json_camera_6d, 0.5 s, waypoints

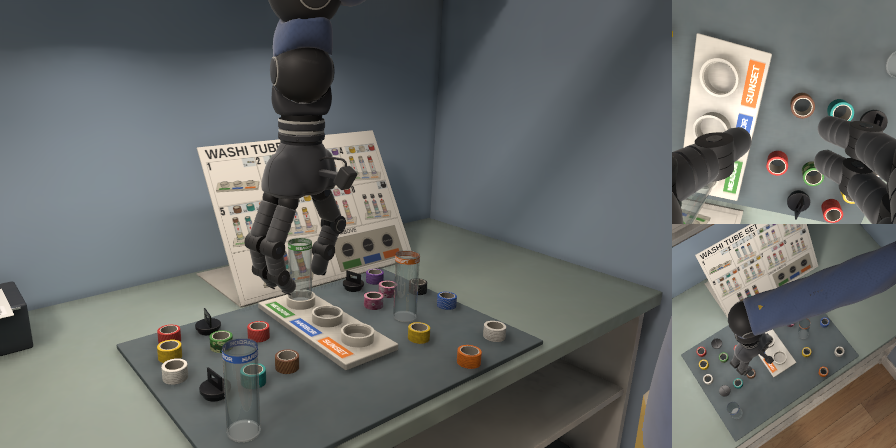R -50 61 791, -3 95 31, -67 21 -71, 52, tips 0 -38 176, 15 36 178, -15 37 179. Base. Camera 442, 1 -96 -29
{"arm": {"position": [-0.050, 0.061, 0.791], "rotation": [0.741, 0.227, -0.631, -0.670, 0.209, -0.712], "gripper": 0.052, "thumb": [0.000, -0.038, 0.176], "index": [0.015, 0.036, 0.178], "middle": [-0.015, 0.037, 0.179]}, "base": [0.000, 0.000, 0.000]}

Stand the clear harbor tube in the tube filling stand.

{"arm": {"position": [-0.075, 0.083, 0.677], "rotation": [0.886, 0.151, -0.438, -0.463, 0.254, -0.849], "gripper": 0.052, "thumb": [0.000, -0.038, 0.176], "index": [0.015, 0.036, 0.178], "middle": [-0.015, 0.037, 0.178]}, "base": [0.000, 0.000, 0.000]}
